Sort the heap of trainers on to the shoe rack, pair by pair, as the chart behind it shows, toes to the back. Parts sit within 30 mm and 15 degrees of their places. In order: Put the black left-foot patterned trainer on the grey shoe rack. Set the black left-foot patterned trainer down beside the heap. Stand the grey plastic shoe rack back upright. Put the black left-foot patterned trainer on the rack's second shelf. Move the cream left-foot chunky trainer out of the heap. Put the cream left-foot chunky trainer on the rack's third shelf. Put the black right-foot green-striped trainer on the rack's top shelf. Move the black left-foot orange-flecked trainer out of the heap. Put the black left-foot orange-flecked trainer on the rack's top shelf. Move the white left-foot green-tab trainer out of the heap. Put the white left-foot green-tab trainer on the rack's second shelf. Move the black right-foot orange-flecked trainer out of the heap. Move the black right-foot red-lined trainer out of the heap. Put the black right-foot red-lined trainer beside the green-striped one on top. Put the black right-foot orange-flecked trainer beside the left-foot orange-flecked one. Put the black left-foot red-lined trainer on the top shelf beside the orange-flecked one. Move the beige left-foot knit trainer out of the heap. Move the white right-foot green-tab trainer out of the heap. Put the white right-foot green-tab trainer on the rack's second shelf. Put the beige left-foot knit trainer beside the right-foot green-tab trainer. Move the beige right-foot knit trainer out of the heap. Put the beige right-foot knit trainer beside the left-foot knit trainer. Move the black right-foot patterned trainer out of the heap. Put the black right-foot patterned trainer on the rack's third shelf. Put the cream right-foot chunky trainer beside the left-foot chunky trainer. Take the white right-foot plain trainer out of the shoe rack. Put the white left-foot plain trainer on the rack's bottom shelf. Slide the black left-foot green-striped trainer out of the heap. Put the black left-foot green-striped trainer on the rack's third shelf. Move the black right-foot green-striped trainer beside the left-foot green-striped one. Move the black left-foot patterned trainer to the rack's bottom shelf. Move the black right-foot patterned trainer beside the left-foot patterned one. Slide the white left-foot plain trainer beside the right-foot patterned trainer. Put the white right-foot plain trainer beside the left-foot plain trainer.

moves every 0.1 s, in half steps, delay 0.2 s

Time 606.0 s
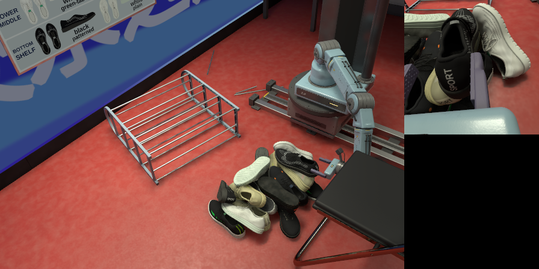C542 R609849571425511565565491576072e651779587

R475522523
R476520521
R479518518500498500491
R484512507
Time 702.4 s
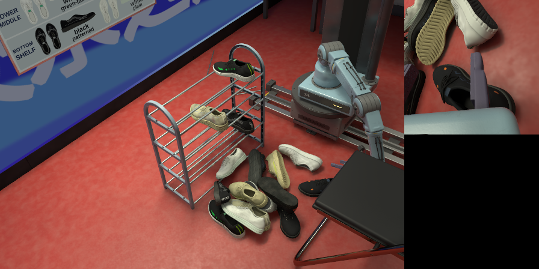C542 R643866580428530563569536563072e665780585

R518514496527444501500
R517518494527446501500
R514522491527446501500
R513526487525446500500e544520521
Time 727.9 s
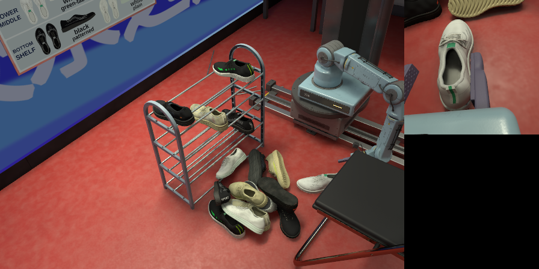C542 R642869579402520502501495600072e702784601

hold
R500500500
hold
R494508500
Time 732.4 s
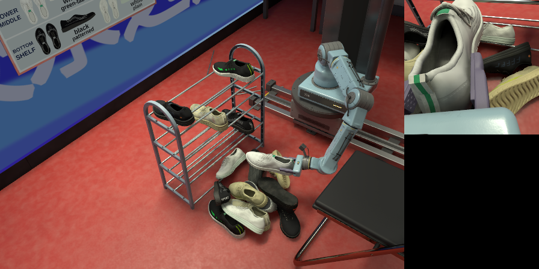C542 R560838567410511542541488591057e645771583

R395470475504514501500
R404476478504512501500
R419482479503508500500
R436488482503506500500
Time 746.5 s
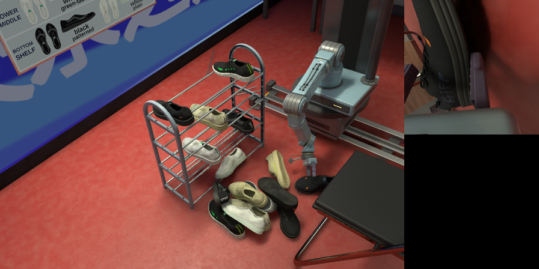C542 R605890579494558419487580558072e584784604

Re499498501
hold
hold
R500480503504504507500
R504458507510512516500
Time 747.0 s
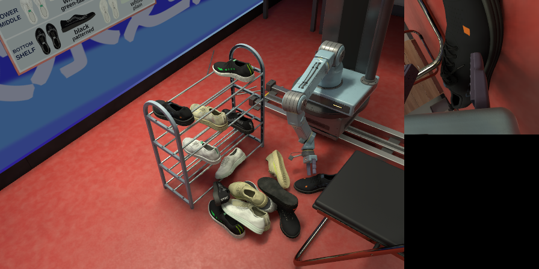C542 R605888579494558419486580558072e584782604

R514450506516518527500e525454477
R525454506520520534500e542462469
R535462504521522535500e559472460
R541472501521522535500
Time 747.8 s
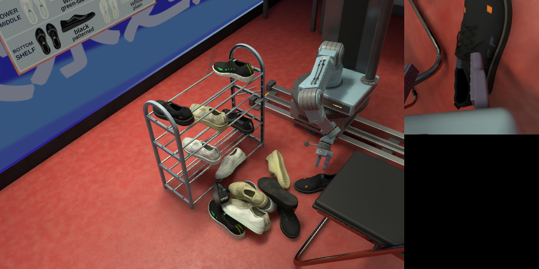C542 R616874581450564442478556580072e608771590

R565506494524526541500e636522471
R572512493526528542500e640534481
R575518493526528542500e639550494
R574522491526528542500e632564507
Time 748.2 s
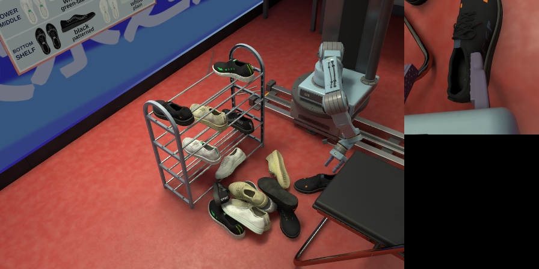C542 R629874580424555464481534592072e636775583

R565528491526528540500
R554532491523524537500
R542532491518522532500
R531534491516518527500
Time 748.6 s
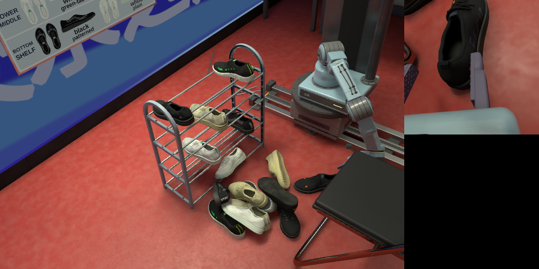C542 R643880578406533490494512599072e662790586

R517530491511514520500
R506518494507508510500
hold
hold
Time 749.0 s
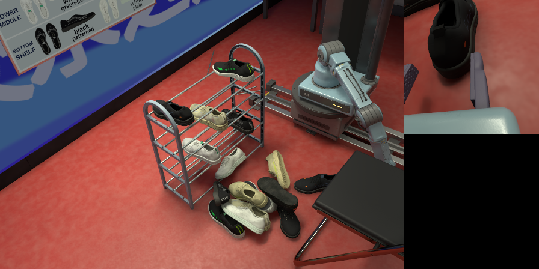C542 R649886577401516505505500600072e671804593

R476504501
R452506503
R441508503
R443508503
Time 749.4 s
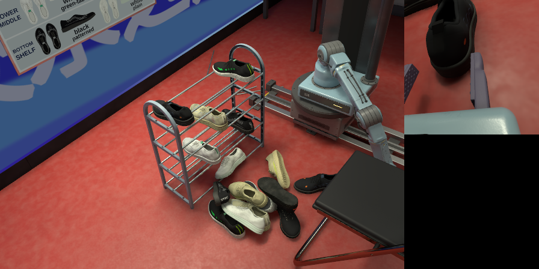C542 R646887576401516505505500600072e667804592

R451508504
R459506501
R465504501
R466504500500500500493
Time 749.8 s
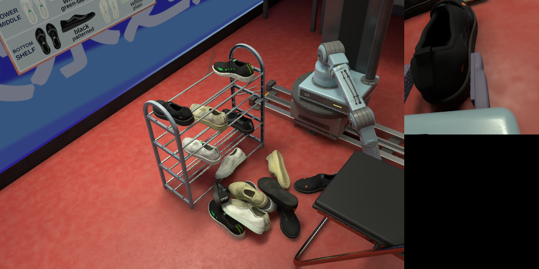C542 R634888577401516505505500600072e660804590

R479504496
R490502493500500500483
R496502493
R497502494
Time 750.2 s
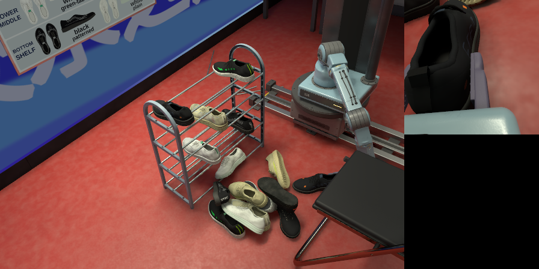C542 R629889577401516505505500600067e656804590

R499502496501500501490
R499502499500500500490
R499498499500500500490
R500482500501500501490
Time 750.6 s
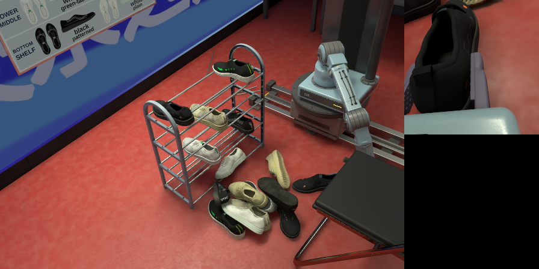C542 R629889576401516505505500600061e656805590

R500462500501500501490e494464486
R504444499500500503500e497446483
R506434500
R507438499500500506500
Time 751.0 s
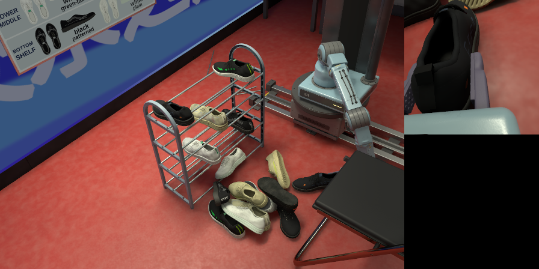C542 R629884576401516505505500600059e655798587

R504450499500500506500
R503470500
hold
hold
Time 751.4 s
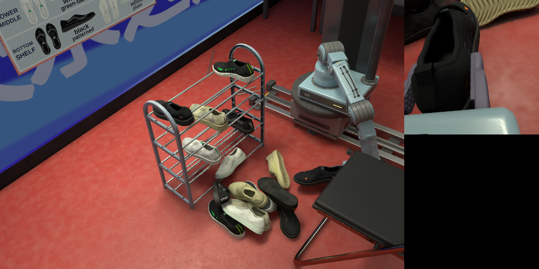C542 R630872576401513505505500600059e657788585

hold
R501518499
R503540500500500500500
R504554501500500497500
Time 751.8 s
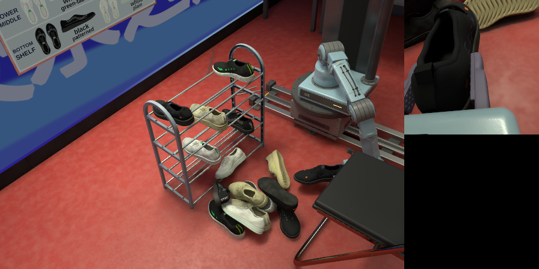C542 R630873575401513505505500600059e657789586

R504554501500500497500
R503546500500500497500
R501534501
R500528500
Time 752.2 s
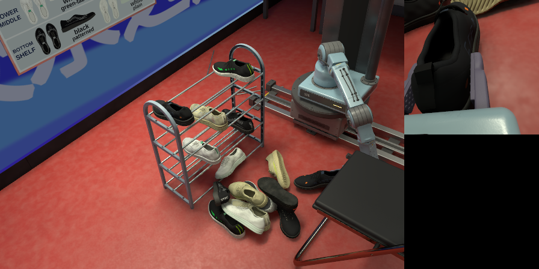C542 R631884576401516505505499600059e657800588

R500526500500500500513
R500514500
hold
R499502501
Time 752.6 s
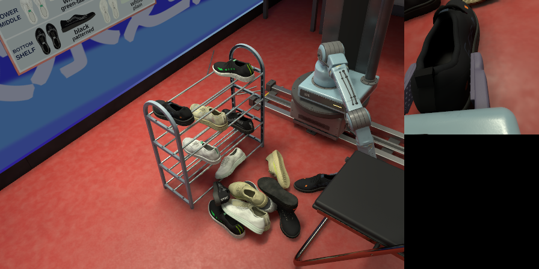C542 R631889576401516505505499600068e657804590

hold
R499500504
R500500506
hold
R500500503
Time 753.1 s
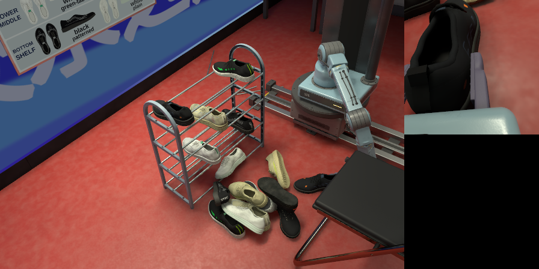C542 R631889577401516505505499600072e658805590

hold
R500500500
R504498499
R521488499
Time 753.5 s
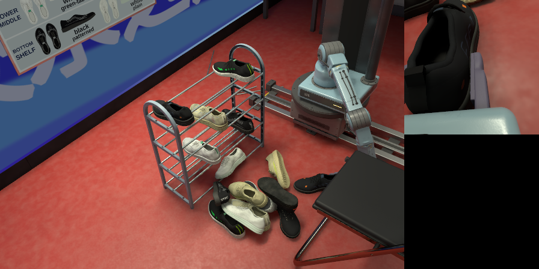C542 R631889577401516505505499600072e658805590

R545476497e525484497
R565468497
R571462497499500501495
R554460497493500501500
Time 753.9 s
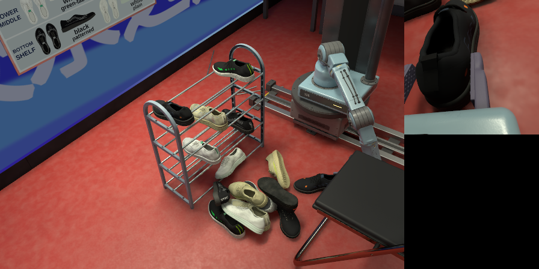C542 R640885576401516505505499600072e663801590

R531460497483502500500
R504460499467504501500
R487456499453504502500
R476456499445504502500
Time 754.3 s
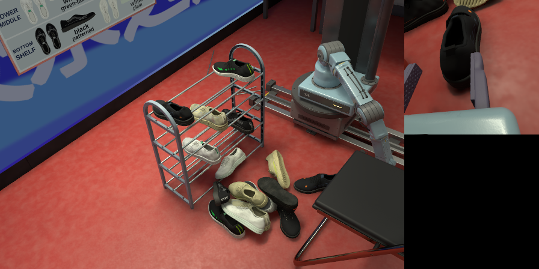C542 R647876576401516504506513599067e670793589

R470458499439504502500
R467462499439504502500
R467464496438504500500
R466466494438504500500
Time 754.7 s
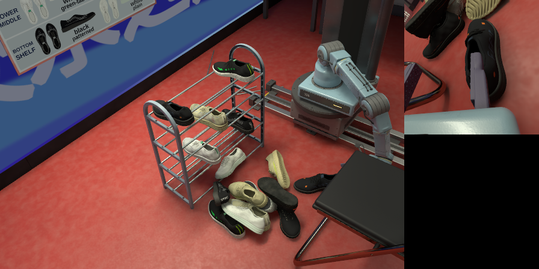C542 R641867576401516500509553584067e673781587

R465468496438506497500
R465472496438506497500e501466499
R465472496438504497500e501468499
R465474496439504499500
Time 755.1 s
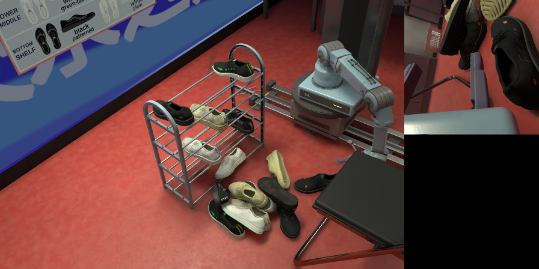C542 R633860575401516496512586550067e674772587

R463474494439504496500
R463478494438504494500
R465478496438506494500
R465480496438506494500
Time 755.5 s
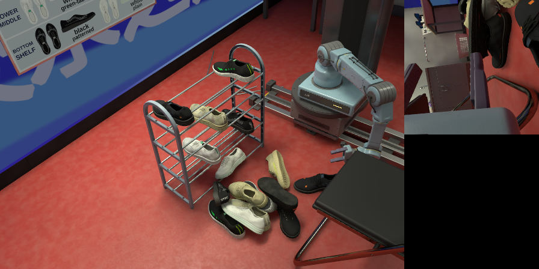C542 R625855574402516491516599506067e675766587

R462482496439504493500
R460484494439504493500
R462484493439504493500
R462486493439504493500
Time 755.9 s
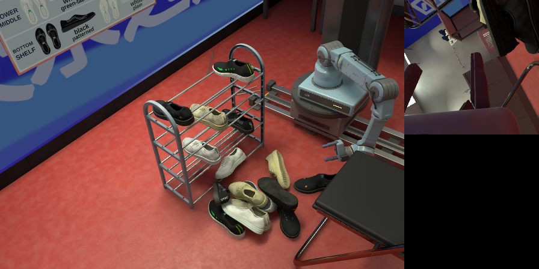C542 R617851573402516488520590461067e677762588

R460486494438506492500e500496500
R460488494438506492500e500496500
R460490494438504492500e500500500
R462492493439504490500
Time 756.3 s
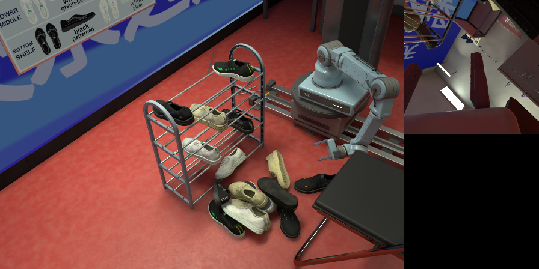C542 R608848571402515484522561424067e678762589

R462492493439504490500
R462494493439504490500
R460496494439504490500
R459498493439504490500
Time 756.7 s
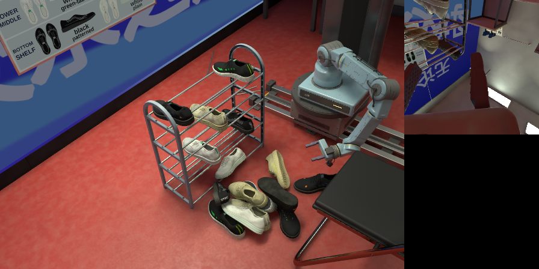C542 R600847570403514480522519404067e678764589

R459502493438502489500
R460502492438502489500
R460504492439504487500
R459506490439504487500
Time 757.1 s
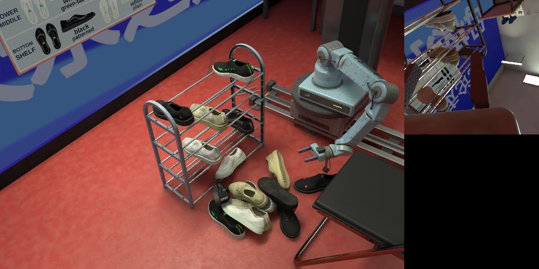C542 R591847568403511477519473406067e678769588

R458508492438502489500e484532496
R458510492438502489500
R459514490439502487500
R459518490439500487500
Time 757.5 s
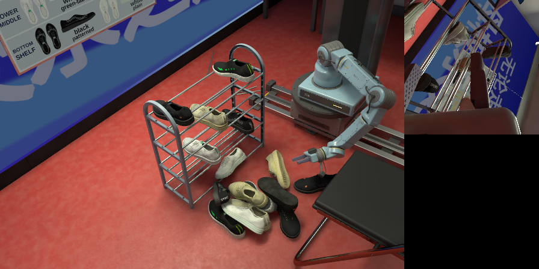C542 R582848566404508475513432428067e675775587

R458520489439500487500
R458524489439500487500
R458528489439500487500
R458536489441500489500
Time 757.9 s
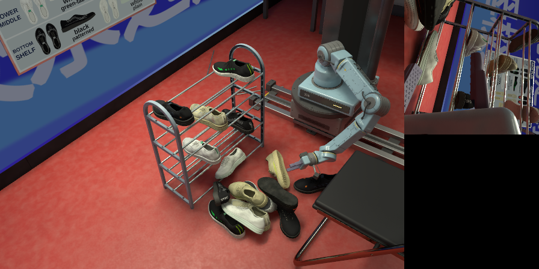C542 R573853564404505472505406466067e671785587

R460540486443500489500
R469542489453498490500
R477538492467498493500
R487526496483498497500
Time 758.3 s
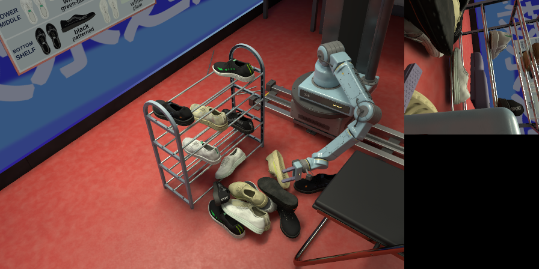C542 R564861561404501471497400506067e664798589

hold
R500500500500500500500
hold
R497500497
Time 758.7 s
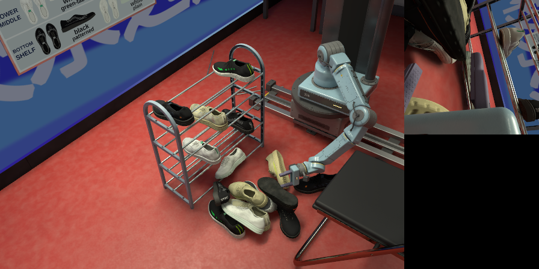C542 R563864561404500470496401514067e662802590

R482500490
R463500483
R452502480500500503500
R448500482
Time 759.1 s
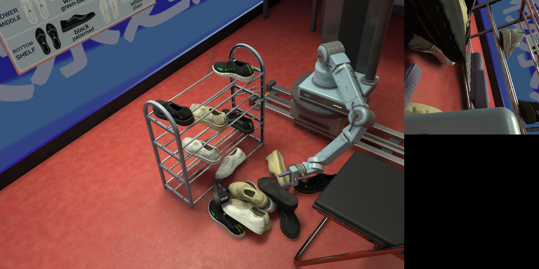C542 R559864559404500471496401514067e659802589

R455500486500500500500
R466500489
R470500490
R470500490500500500490
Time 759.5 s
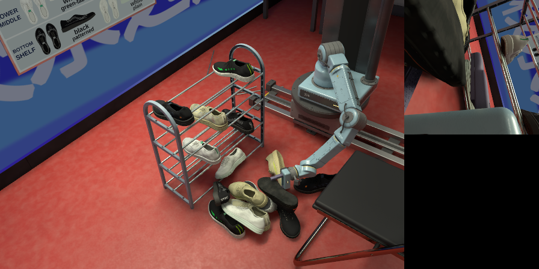C542 R549864556404499471497401514067e649804589

R482506493
R496514496500498500474
R501514499
R501512499
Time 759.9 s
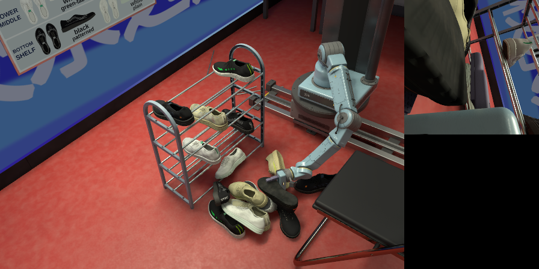C542 R545865554404499470497401514049e645805589

R500506497500502500490
R500504497499502501490
R500504497497502503490
hold
